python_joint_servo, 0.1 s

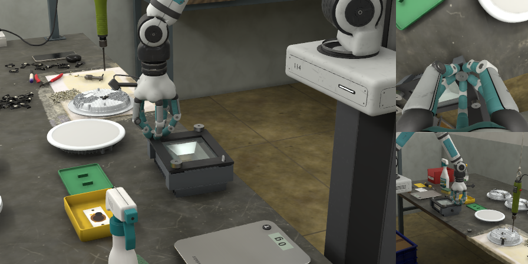R joints 22 31 117 0 32 153, 487 -175 88, 0 0 -100, -100 -9 0, 24, tips 0 -21 147, 18 -10 146, 11 16 145, -9 17 146, -18 -9 146. Torso joints 677. Camera 1080 1187 716, -42 -82 -39, -89 46 0
arm.servo_j([0.390, 0.550, 2.045, -0.003, 0.550, 2.665])
arm.gripper.move(0.024)
arm.move_thumb(0.000, -0.021, 0.147)
arm.move_index(0.018, -0.010, 0.146)
arm.move_middle(0.011, 0.016, 0.145)
arm.move_ring(-0.009, 0.017, 0.146)
arm.move_little(-0.018, -0.009, 0.146)
torso.move(0.677)

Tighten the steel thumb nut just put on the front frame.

arm.servo_j([0.390, 0.550, 2.044, -0.004, 0.550, 2.666])
arm.gripper.move(0.034)
arm.move_thumb(0.000, -0.026, 0.147)
arm.move_index(0.024, -0.010, 0.146)
arm.move_middle(0.014, 0.021, 0.146)
arm.move_ring(-0.013, 0.022, 0.146)
arm.move_little(-0.024, -0.010, 0.146)
